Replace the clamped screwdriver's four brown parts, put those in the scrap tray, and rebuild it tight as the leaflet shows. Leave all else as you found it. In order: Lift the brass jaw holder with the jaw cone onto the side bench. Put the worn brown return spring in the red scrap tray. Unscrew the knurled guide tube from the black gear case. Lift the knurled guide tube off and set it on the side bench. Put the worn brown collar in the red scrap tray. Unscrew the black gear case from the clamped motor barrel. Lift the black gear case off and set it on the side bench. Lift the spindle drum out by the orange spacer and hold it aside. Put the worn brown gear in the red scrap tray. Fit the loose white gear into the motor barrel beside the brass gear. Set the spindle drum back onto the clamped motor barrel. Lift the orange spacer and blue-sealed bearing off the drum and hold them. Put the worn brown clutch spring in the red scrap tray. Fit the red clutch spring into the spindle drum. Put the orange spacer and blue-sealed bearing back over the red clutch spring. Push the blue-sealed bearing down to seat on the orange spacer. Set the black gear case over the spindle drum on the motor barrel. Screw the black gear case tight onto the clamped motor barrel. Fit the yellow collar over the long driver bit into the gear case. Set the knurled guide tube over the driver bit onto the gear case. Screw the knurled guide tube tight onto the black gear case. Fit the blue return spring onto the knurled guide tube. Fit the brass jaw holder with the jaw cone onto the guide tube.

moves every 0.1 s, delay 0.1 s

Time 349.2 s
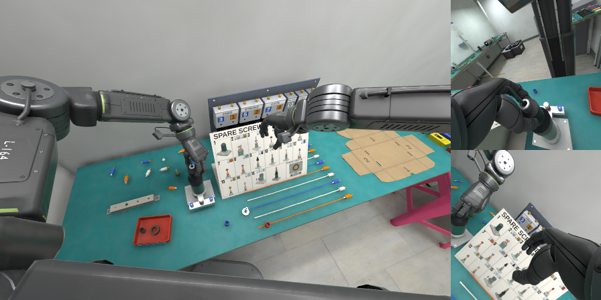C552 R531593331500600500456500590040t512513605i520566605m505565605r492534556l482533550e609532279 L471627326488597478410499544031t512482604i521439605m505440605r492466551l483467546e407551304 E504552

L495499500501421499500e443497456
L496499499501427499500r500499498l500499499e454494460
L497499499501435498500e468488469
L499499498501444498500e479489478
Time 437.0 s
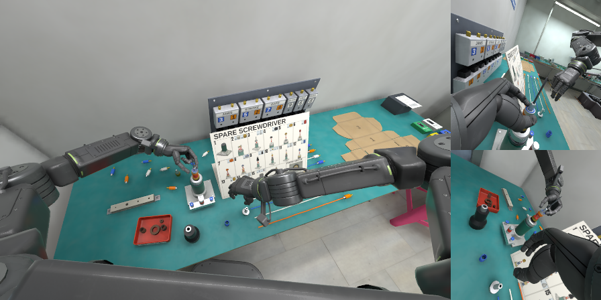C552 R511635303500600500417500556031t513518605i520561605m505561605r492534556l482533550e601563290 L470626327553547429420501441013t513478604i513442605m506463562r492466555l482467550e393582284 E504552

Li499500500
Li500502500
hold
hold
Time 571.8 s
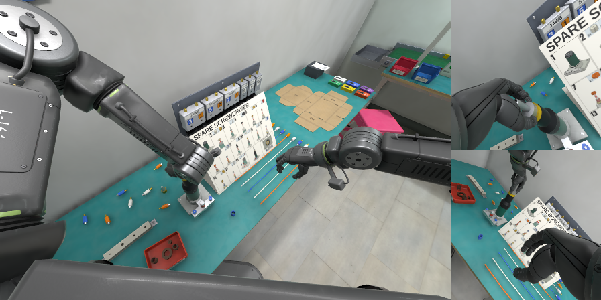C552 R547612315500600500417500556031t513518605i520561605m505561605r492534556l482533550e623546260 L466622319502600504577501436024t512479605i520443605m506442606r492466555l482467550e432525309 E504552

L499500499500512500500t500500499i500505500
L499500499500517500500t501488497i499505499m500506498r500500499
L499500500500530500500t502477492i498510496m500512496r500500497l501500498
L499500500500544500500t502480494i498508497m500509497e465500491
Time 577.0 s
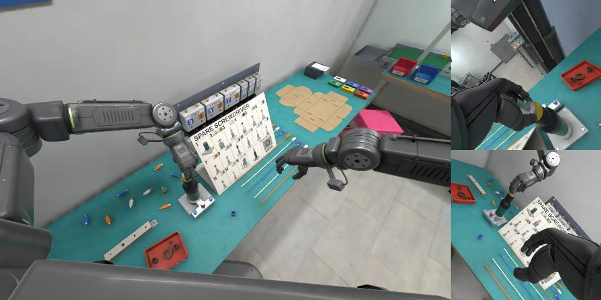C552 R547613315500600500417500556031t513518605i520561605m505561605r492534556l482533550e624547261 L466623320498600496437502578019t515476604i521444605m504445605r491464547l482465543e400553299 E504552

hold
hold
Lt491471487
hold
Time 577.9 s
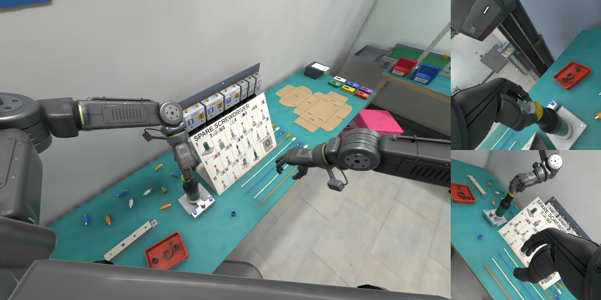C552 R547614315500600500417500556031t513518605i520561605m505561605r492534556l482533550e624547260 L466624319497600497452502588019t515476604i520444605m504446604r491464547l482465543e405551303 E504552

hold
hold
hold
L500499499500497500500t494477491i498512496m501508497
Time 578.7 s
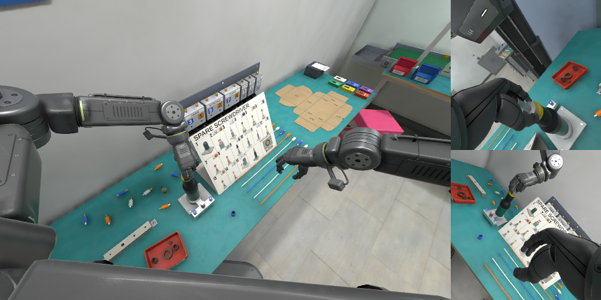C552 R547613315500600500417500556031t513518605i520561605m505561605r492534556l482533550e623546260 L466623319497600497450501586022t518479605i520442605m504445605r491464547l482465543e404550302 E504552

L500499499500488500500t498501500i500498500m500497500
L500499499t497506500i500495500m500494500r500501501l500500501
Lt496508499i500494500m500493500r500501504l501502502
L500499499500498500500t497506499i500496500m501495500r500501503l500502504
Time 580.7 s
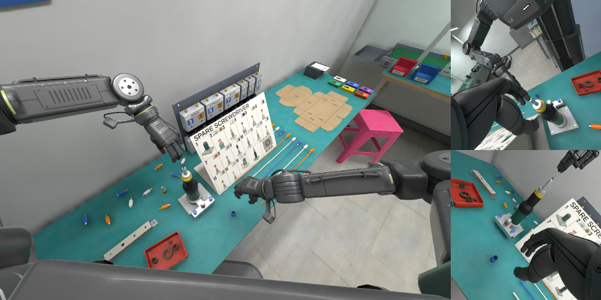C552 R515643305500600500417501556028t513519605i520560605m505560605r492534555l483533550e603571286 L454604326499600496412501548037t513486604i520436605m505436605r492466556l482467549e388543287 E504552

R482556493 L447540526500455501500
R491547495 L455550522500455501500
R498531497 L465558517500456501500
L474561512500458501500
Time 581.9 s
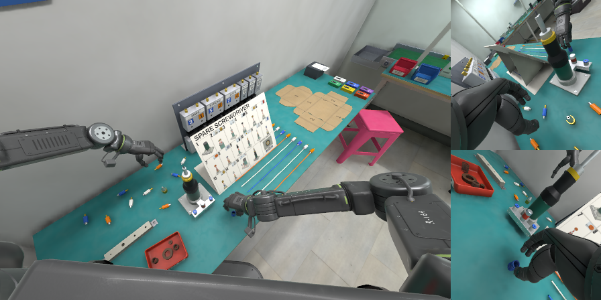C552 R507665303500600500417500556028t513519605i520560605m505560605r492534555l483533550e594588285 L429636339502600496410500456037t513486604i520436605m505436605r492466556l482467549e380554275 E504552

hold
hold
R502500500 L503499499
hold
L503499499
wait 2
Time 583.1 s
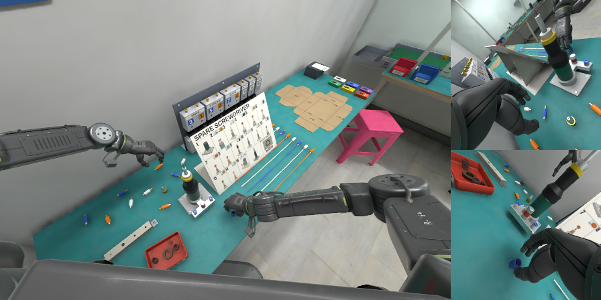C552 R508669303500600500417500556028t513519605i520560605m505560605r492534555l483533550e594590284 L430636339502600496410500456037t513486604i520436605m505436605r492466556l482467549e380554275 E504552

hold
R501506499
hold
hold
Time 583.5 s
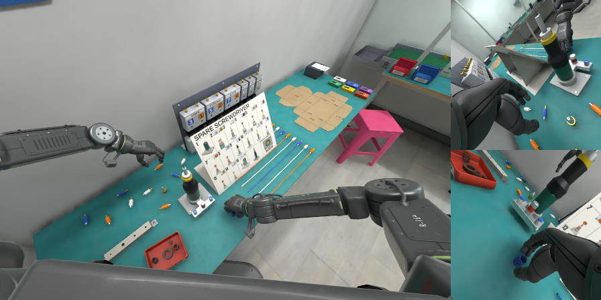C552 R508672303500600500417500556028t513519605i520560605m505560605r492534555l483533550e593592284 L430636339502600496410500456037t513486604i520436605m505436605r492466556l482467549e380554275 E504552

hold
R501500500t500503500i500498500m500497500
R501501500t500505500i500496500m500495500e498498503
Rt500505500i500496500m500495500
Rt500505500i500496500m500495500
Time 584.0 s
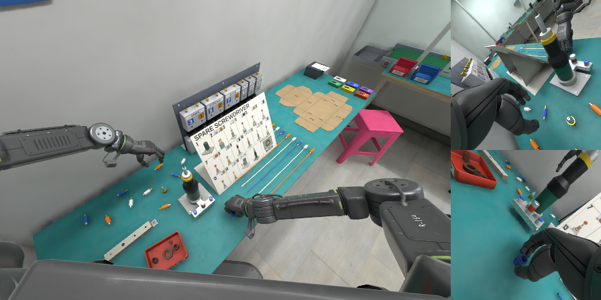C552 R508672303500600500417500556020t513523605i520556605m505556605r492534555l483533550e593592284 L430636339502600496410500456037t513486604i520436605m505436605r492466556l482467549e380554275 E504552

Rt500504500i500496500m500495500
Rt500504500i500496500m500495500
Rt500504500i500496500m500495500
Rt499500500i500495500
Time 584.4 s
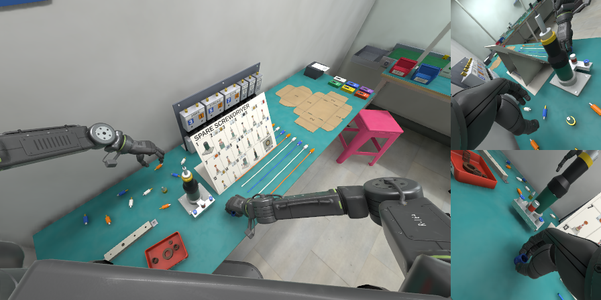C552 R508672303500600500417500556013t513526605i520553605m505551606r492534555l483533550e593592284 L430636339502600496410500456037t513486604i520436605m505436605r492466556l482467549e380554275 E504552

Rt500504499i500499500m500498499
Rt501510497i499498499m500497498r500500499l500500499
Rt502515495i499497498m500496497r500500497l500500498
R500498499t501513496i499495498
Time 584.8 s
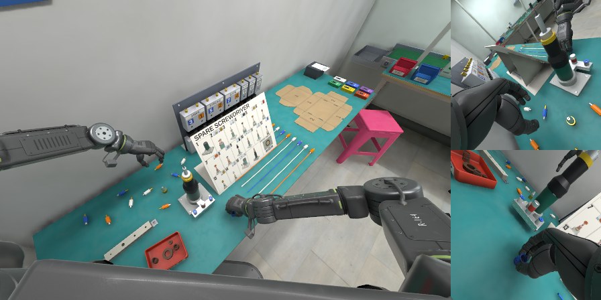C552 R508672303500600500417500556010t513528604i520552605m506549605r492534554l482533549e593592284 L430636339502600496410500456037t513486604i520436605m505436605r492466556l482467549e380554275 E504552

R500489499i499493498m499494498l500500498
R500477499r500500498l500500498
R498460500500499500500r500500498
R495446501500498500500r500500498l501500498e507467516
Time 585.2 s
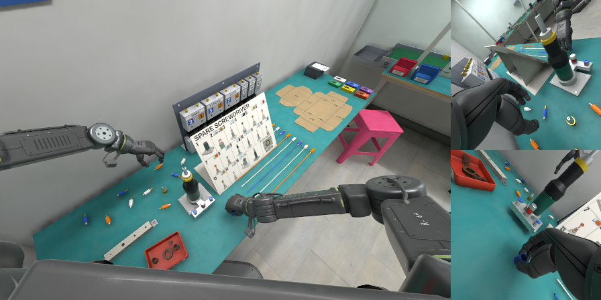C552 R508667303500600500417500556009t513529604i520552605m505549605r492534551l482533547e594589285 L430636339502600496410500456037t513486604i520436605m505436605r492466556l482467549e380554275 E504552

R488435504500496500500e501460522
R482430506500496500500r500500498l500501498e495456526
R475430509500495500500e487454529
R470431510500495500500e480453530
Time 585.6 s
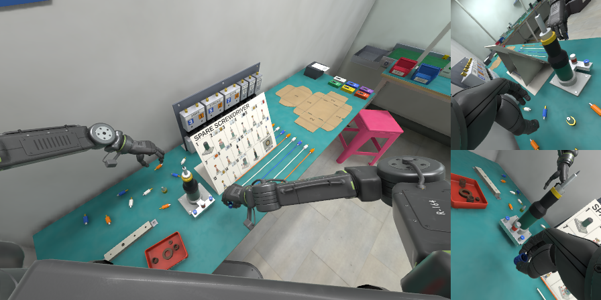C552 R503646306500600500415500553009t513529604i520552605m505548605r492534549l482534544e593576292 L430636339502600496410500456037t513486604i520436605m505436605r492466556l482467549e380554275 E504552

R466433512500495500500m500496498r500501499l500501499
R462435513500495500500
R459436515500495500500
R457438516500495500500r499501499l500501499
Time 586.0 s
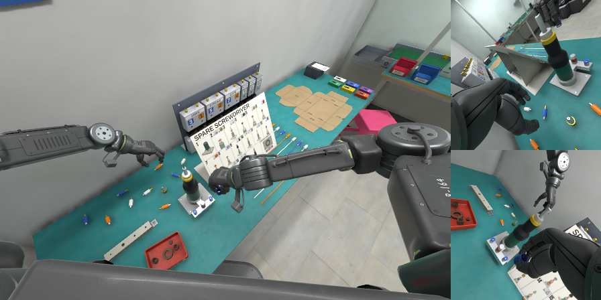C552 R491626310500600501412500548009t513529604i520552605m505549605r492535548l482535544e584562301 L430636339502600496410500456037t513486604i520436605m505436605r492466556l482467549e380554275 E504552

R454441517500495500500
R452444517500495500500e456461516 Le500500501
R453452517500496501500e457466512
R457462516500496501500e459476509
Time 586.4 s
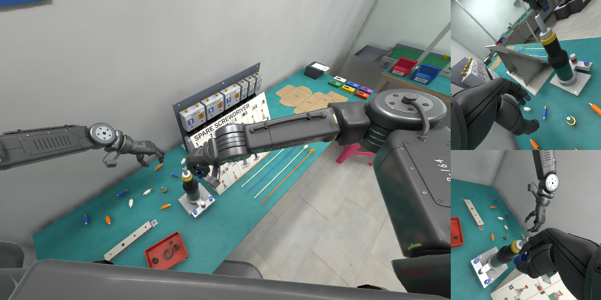C552 R476608316501600500410501543009t513529604i520552605m505549605r491535547l482536543e571550306 L430636339502600496410500456037t513486604i520436605m505436605r492466556l482467549e380554275 E504552

R467480512
R478496508
R488504504
hold
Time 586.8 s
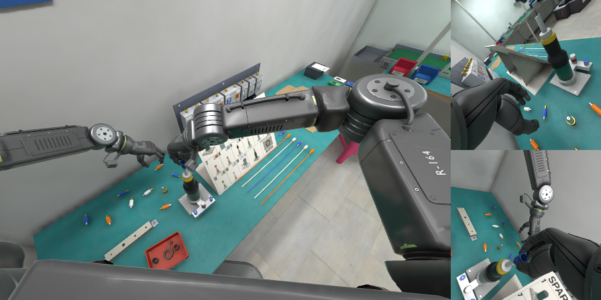C552 R468604319500600500409500541009t513529604i520552605m505549605r491535547l482536543e564548308 L430637338502600496410500456037t513486604i520436605m505436605r492466556l482467549e380554275 E504552

hold
hold
hold
R502511499 Le499504499
R503522500
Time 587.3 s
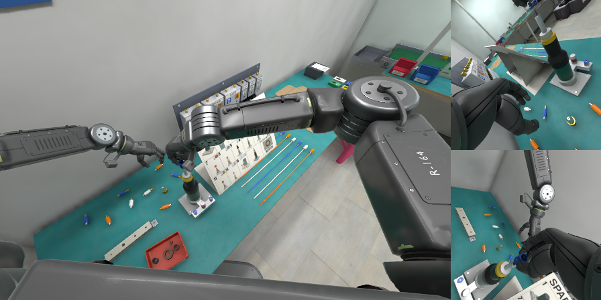C552 R467605319500600500409500541009t513529604i520552605m505549605r491535547l482536543e563549308 L430636338502600496410500456037t513486604i520436605m505436605r492466556l482467549e380554275 E504552

R503531501
R502533501
R502530499t500511496i499492497r500501499
R501523498
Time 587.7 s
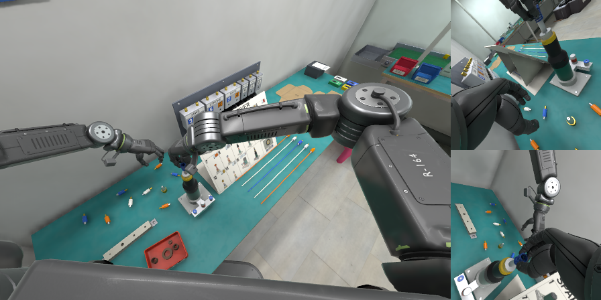C552 R467611320500600500409500541009t513529604i520552605m505549605r491535547l482536543e563553308 L430634338502600496410500456037t513486604i520436605m505436605r492466556l482467549e380553274 E504552

R501514498
hold
hold
hold
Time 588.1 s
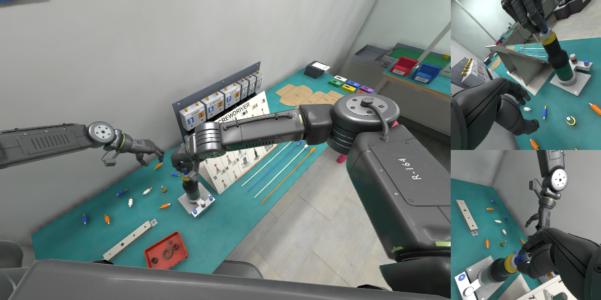C552 R467617320500600500409500541009t512528604i520551605m505548605r491536547l482536543e562557308 L430634338502600496410500456037t513486604i520436605m505436605r492466556l482467549e380553274 E504552

R502500499t501509498i499495499m500497499 L503506490t500498500i500503500m500502500
Rt500503500i500498500m500499500 L504514482501500501500t500496500i500502500m500501500e496510490
Rt500499500i500501500m500501500 L505526473502500501500t501486498i499507499m500506499r500500498l500500499e495513489
R501500499t500499500m500501500 L505537470t500499500i500501500m500501500r500500499l500500501
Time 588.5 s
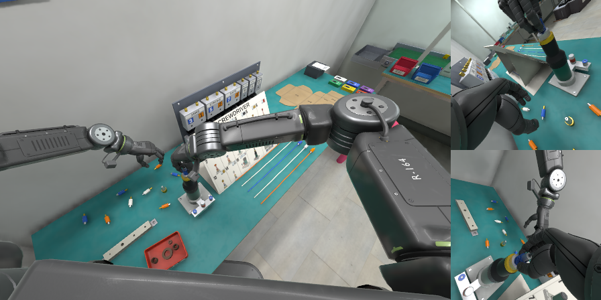C552 R467617320500600500409500541010t511528605i520552605m505549605r491536547l482536543e562556308 L431637336501600497410500456032t513483604i520438605m505438605r492466556l482467549e379555272 E504552

Rt500498500i500502500m500502500 L505546474503500501500t501490498i500506499m500506499r500500499l500500499
R501497499t500498500i500502500m500502500 L504550480t499505501i500498500m500499501r500500501l500500501
R501487499t500494500i500506500m500508500r500499501l500499501 L503546487502500501500
R502474499t501494500i500506500m500508500l500498504 L502537493
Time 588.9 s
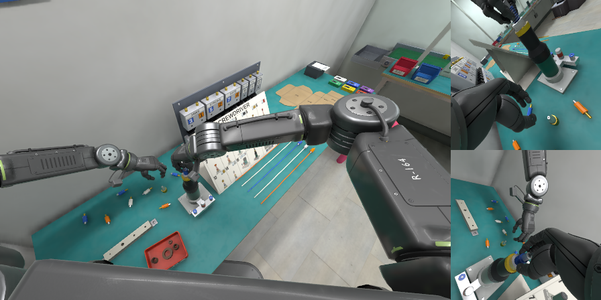C552 R467617320500600500409500541015t511525604i520554605m505552605r491536547l482536543e562556308 L432651328501600499410500456024t513478604i520441605m505441605r492467555l482467550e380561273 E504552

R503461500500504500500t501495500r500500504l500499503e502475500 L501524496
R507453501500509500500r500499503l501499504e505470499 Lt500501500
R519449507500518500500r500499505l500500503e514466496
R533451513500525500500m501501500r500499504l500500501
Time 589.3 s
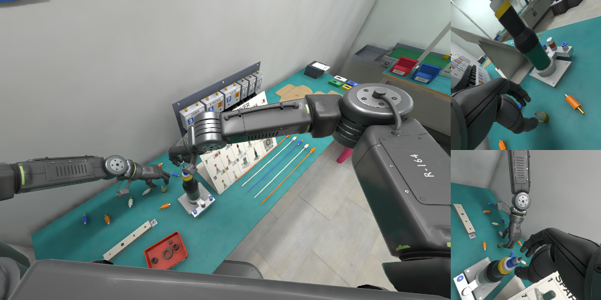C552 R468606320500600500411500546027t512520604i520559605m505559605r491535550l482534547e564548308 L432659327500600500410500456030t512482604i519439605m505439605r492467556l482467550e381564274 E504552

R547458520500531500500r500499504l500500501
R555466524500534500500r500500502
R559478526500534500500
R557490525500531500500r500500501l501500501
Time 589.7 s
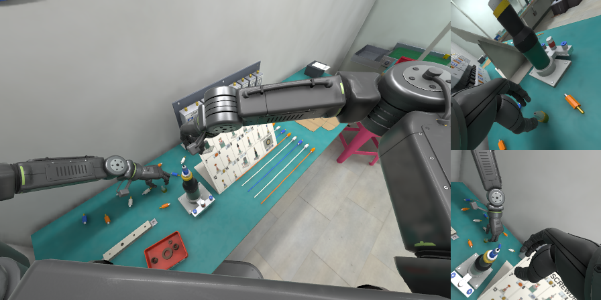C552 R480593326500600500427500568028t512519604i520559605m506560605r492534555l481534548e572541305 L432659327500600500410500456030t512482604i520439605m505439605r492467556l482467550e381564274 E504552

R545503520500526500500
R532511514500520499500e515502495
R518512507500513499500l500499501
hold
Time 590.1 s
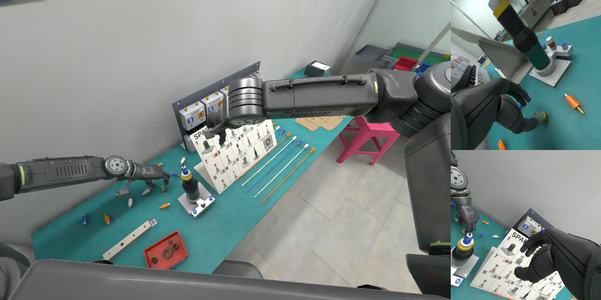C552 R494592333499600500451500587028t512519604i520559605m506560605r492534556l482534549e581540302 L432659327500600500410500456030t512482604i520439605m505439605r492467556l482467550e380564274 E504552

hold
hold
hold
hold
L501509499
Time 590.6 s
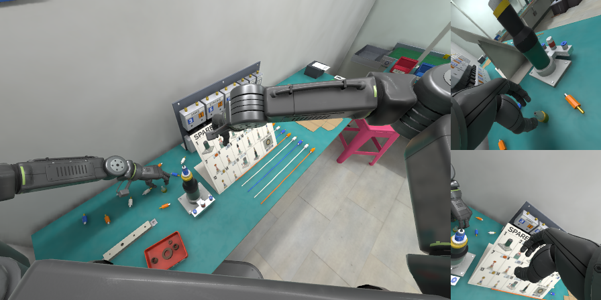C552 R496594334500600500456500590028t512519604i520559605m506560605r492534556l482533550e582541302 L432659327500600500410500456030t512482604i520439605m505439605r492467556l482467550e381564274 E504552

L500519499
L500527499
L500530499
L500526499
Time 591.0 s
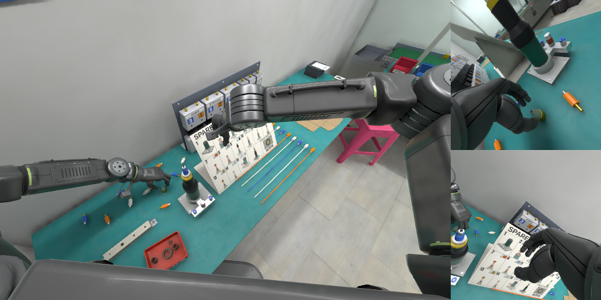C552 R496594334500600500456500590028t512519604i520559605m506560605r492534556l482533550e582541302 L432665327500600500410500456030t512482604i519439605m505439605r492466556l482467550e382569276 E504552

L501521499
L501513499
hold
hold
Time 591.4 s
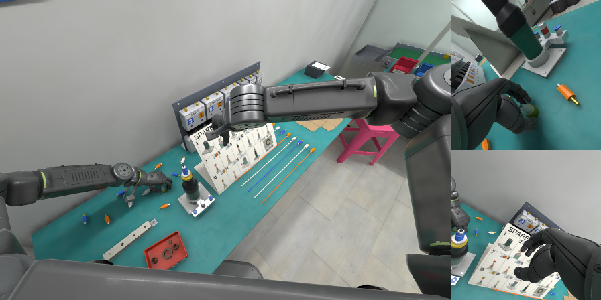C552 R496594334500600500456500590028t512519604i520559605m506560605r492534556l482533550e582541302 L432671327500600500410500456030t512482604i519439605m505439605r492467556l482467550e384573276 E504552

hold
hold
Lt500498500i500501500m500503500
L500500499t500495500i500504500m500505500
Lm500505500
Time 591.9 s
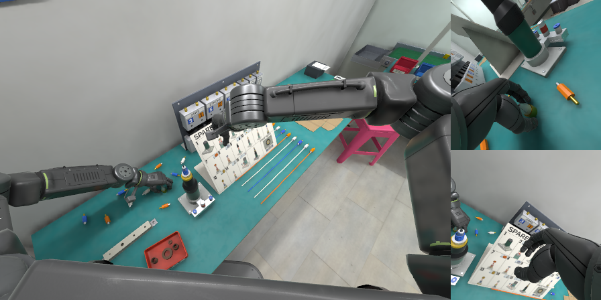C552 R496594334500600500456500590028t512519604i520559605m506560605r492534556l482533550e582541302 L432672327500600500410500456028t512481604i519440605m505441605r492466556l482467550e384574276 E504552

Lt500496500i500503500m500505500
Lt500496500i500503500m500505500
L501499499i500503500m500505500
Lt500501500i500503500m500501499
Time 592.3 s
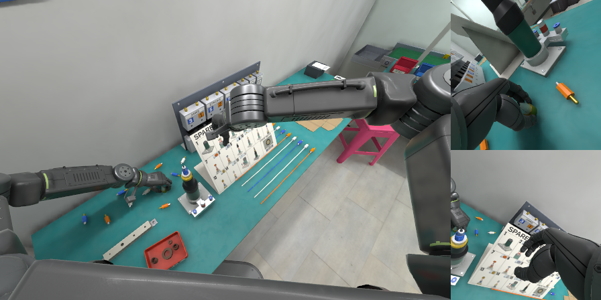C552 R496594334500600500456500590028t512519604i520559605m506560605r492534556l482533550e582541302 L432672327500600500410500456018t512476604i519444605m505447606r492466556l482467550e384574276 E504552

Li500503500m500500499
Li500504501
L501498499
L501490499i500503500e499491503
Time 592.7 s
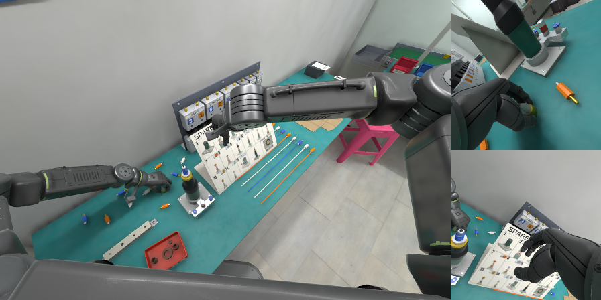C552 R496594334500600500456500590028t512519604i520559605m506560605r492534556l482533550e582541302 L432672327500600500410500456018t512478604i520448606m505447605r492466556l482467550e384574276 E504552

L501480499t501493499i500502499m500502500r500500499
L503464501t501488497i500504498m500504498r500500497l500500498
L506451503t501490498i500503499m500503499l501500498
L512441508i499505498m500504498l501500498
